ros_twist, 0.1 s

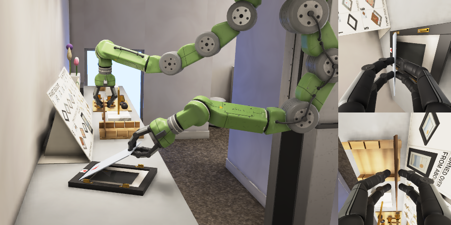R 581 -533 151, -1 -17 -98, 100 -6 0, 16, tips 19 -16 146, 18 16 146, -18 17 146, -18 -16 147. L 541 26 116, 73 -38 -57, -51 26 -82, 0, tips 18 6 146, 18 -6 146, -18 -6 145, -18 7 146. Base. Camera 748 1174 510, -26 -94 -23, -96 26 4

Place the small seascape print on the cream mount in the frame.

right_twist: {linear: {x: 0.000, y: 0.000, z: 0.000}, angular: {x: 0.00, y: 0.00, z: 0.00}}
right_gripper: {position: 0.008}
right_thumb: {thumb_x: 0.000, thumb_y: 0.000, thumb_z: 0.000}
right_index: {index_x: 0.000, index_y: 0.000, index_z: 0.000}
right_middle: {middle_x: 0.000, middle_y: 0.000, middle_z: 0.000}
right_ring: {ring_x: 0.000, ring_y: 0.000, ring_z: 0.000}
left_twist: {linear: {x: 0.000, y: 0.000, z: 0.000}, angular: {x: 0.00, y: 0.00, z: 0.00}}
left_gripper: {position: 0.000}
left_thumb: {thumb_x: 0.000, thumb_y: 0.000, thumb_z: 0.000}
left_index: {index_x: 0.000, index_y: -0.021, index_z: 0.001}
left_middle: {middle_x: 0.000, middle_y: -0.022, middle_z: 0.001}
left_ring: {ring_x: 0.000, ring_y: 0.022, ring_z: 0.002}
cmd_vel: {linear: {x: 0.000, y: 0.000}, angular: {z: 0.00}}
